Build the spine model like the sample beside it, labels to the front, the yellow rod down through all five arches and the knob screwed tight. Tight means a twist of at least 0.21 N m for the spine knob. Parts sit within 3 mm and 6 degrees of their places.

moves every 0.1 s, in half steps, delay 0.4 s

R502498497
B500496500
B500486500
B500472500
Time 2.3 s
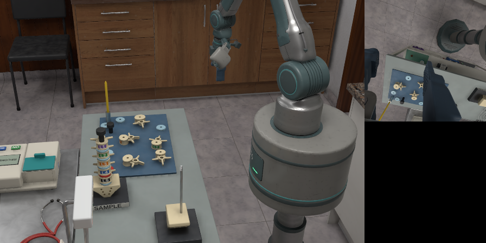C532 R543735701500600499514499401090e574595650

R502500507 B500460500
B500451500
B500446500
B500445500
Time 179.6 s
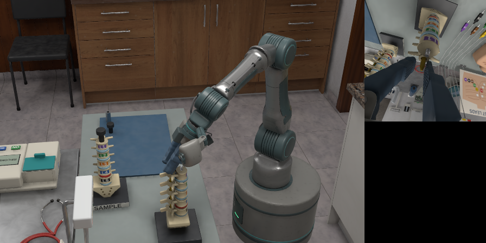C532 R495737551451587492514499401023e584671632

R503478502
R501458506500500500520
R497442518500498497500
R486442535501494496500
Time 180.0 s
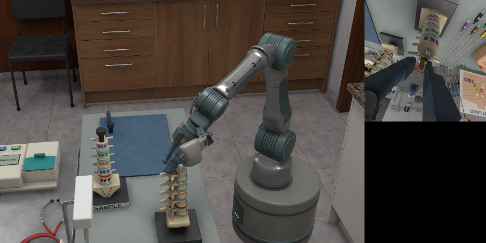C532 R495736551451587492514499401023e584671632

R473472562502490494500
R466512585503486492500
R462532597502484491500
R462534597502484491500
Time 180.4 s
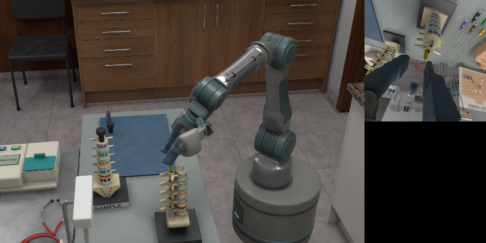C532 R494727553452588491516499401043e584671633

R461532596504486491500
R461532596506486492500
R461532596506484492500
R464532595506484492500
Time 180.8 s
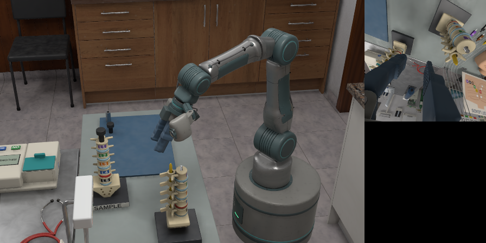C532 R486730572459590487527498404043e586670639

R464534595506484492500
R462534597506484492500
R461532596506486492500
R461532596507486490500
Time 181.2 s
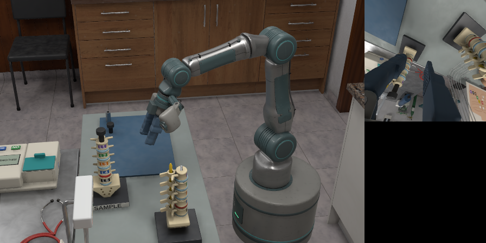C532 R477738592467593485538499408043e585670642

R461532596509484492500
R464532595508484493500
R462532594508484493500
R461532596508486493500
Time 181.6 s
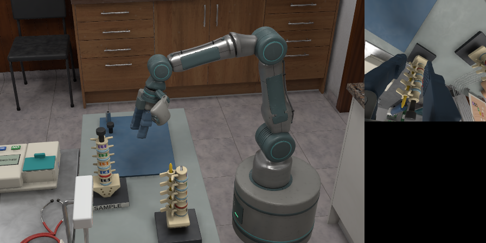C532 R468745613475596484549498413043e578671643

R461534596508486493500
R464532595509484494500
R462532594510484493500
R461532596510486493500
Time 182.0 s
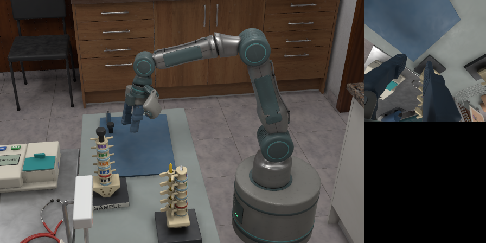C532 R460753634483598486560499420043e566673645

R459532594509486494500
R462530594509484494500
R462532594509484494500
R462532594509484494500
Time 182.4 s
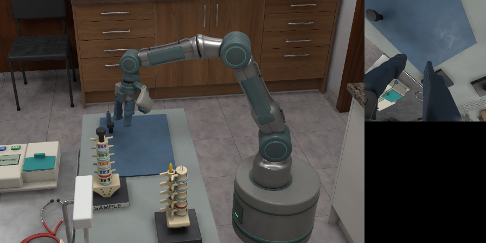C532 R451761655490599489569499427043e553679651

R462534591509486494500
R464536585508486496500
R472538571507488498500
R479538552507492498500
